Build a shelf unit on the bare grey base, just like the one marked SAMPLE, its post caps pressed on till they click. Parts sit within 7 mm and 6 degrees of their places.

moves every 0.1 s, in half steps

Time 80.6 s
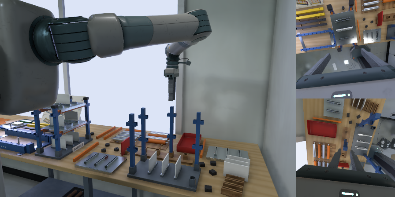C509 R534547525499600499465499407037e544463441 L352509541500600500594500465128e282417497

hold
hold
hold
hold
hold
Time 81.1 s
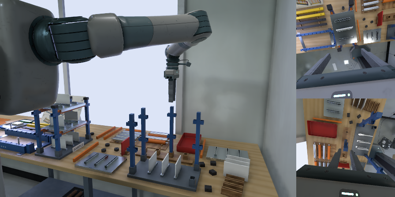C509 R534548525500600500464500407037e544464441 L352509541500600500594500465128e282417497

R499516496501504498500
R499536496501506498500
R499558496501506498500
R501568498500504500500
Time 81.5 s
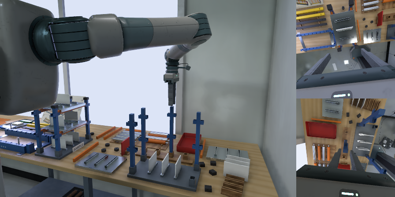C509 R534553525500600500462500408037e544466442 L352509541500600500594500465128e282417497

R501576498
R501576498
R499566498
R499552498
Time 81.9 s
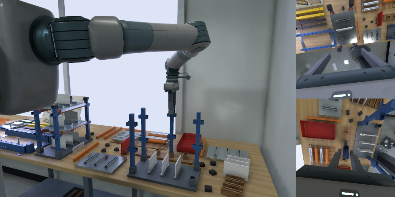C509 R534567525500600500461500408037e544472443 L352509541500600500594500465128e282417497

R499532498
R499516498
hold
R499500498500500500463
